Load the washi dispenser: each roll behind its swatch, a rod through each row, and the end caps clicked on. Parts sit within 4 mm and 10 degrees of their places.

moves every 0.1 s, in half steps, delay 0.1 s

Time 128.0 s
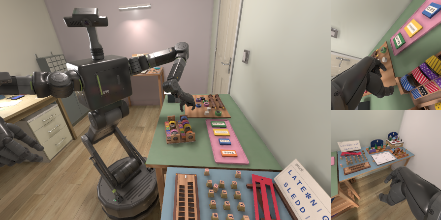C528 R411564322539588527557500418021t515521625i515571625m506543575r490540566l479539560e310525368 L533612469500597525401503487034t515487624i515419625m506456574r490459566l478461560e523531527

L546502599466498495500
L545504594466498495500
L549506597466496495500e362592646
L552504602465496494500e353570616
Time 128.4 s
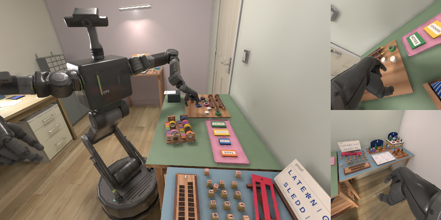C528 R411563322539588527557500418021t515521625i515571625m506543575r490540566l479539560e310525368 L542613488503600500401503484034t515487624i515419625m506456574r490459566l478461560e500548563

L553504611465494494500
L553504611465496494500
L554504608464496495500
L554504605464496495500e411522528
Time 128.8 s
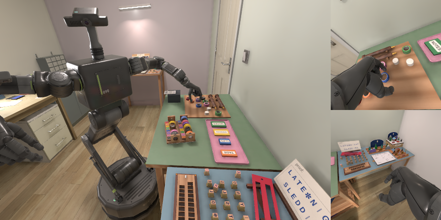C528 R411563322539588527557500418021t515521625i515571625m506543575r490540566l479539560e310525368 L552613506506598479402502481034t515487624i515419625m506456574r490459566l478461560e478555575

L555506607462496493500
L554506605464496492500
L553504606467496492500e477504505
L552508602468496494500e488538496
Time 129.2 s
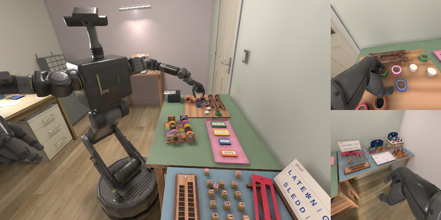C528 R411563322538588527557500418021t515521625i515571625m506543575r490540566l479539560e311525368 L562614527511589456402501479034t515487624i515419625m506456574r490459566l478461560e465556579

L548520591471496495500e499568487
L539536573478498495500
L525552548486500497500e510574475
L514554522492500498500e508562476
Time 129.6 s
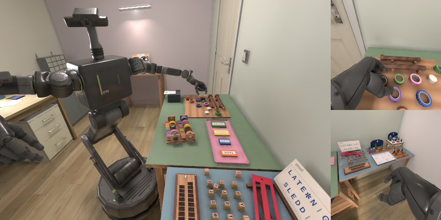C528 R411563322538588527557500418021t515521625i515571625m506543575r490540566l479539560e311525368 L572618546515578439403500476034t515487624i515419625m506456574r490459566l478461560e465567577

L506550506
L502536499
L501516497
hold
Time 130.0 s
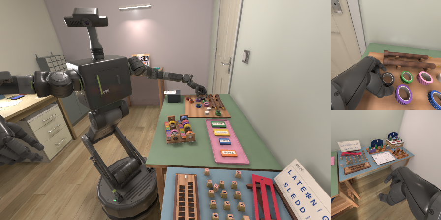C528 R411563322538588527557500418021t515521625i515571625m506543575r490540566l479539560e311525368 L574628549515575436403499476034t515487624i515419625m506456574r490459566l478461560e467576573

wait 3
L501498497
hold
hold
L501500497t500498500i500502500
